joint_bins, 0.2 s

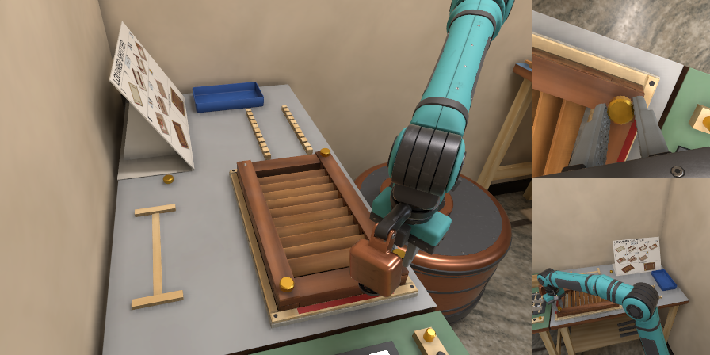R joints -53 14 91 2 83 15, 482 563 86, -11 -9 -99, -60 80 0, 25. Camera 793 966 607, -13 -77 -62, -99 16 2

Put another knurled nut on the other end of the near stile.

128 128 128 128 128 128 0
